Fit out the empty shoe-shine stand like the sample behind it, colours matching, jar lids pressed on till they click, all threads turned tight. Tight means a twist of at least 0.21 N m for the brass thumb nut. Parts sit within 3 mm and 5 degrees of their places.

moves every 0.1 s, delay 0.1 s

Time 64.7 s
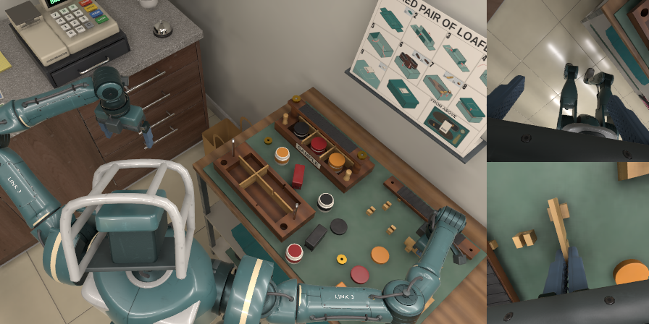C557 R636801368500600499422500437004e589733311 L426729420501600500596499473110e358687391

R498469501500499500500
R487463505500495500500
R475465510500491501500
R465472515500486501500
R458480518499483501500
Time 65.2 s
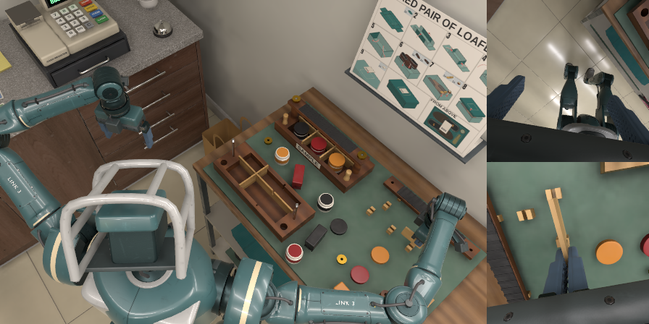C557 R626784372500600500431500428004e589731307 L426729420501600500596499473110e358687391

R455484519499482501500
R455484519500482501500
R456484518500482501500
R455484519500482501500e500493510
R455484519500483501500e500490512
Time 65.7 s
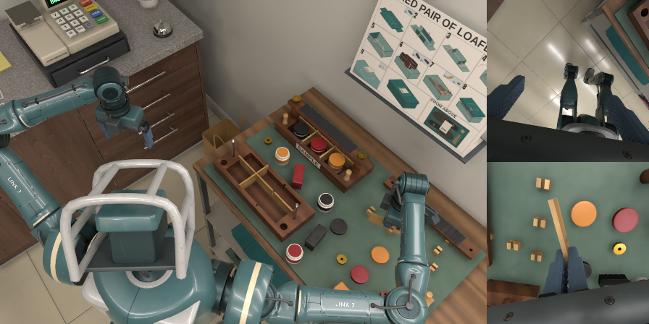C557 R601775382500600499460499408004e589729309 L426729420501600500596499473110e358687391

R456483519500483501500
R456484518500482501500
R455484518500482501500
R455484518500482501500
R455485519500482501500
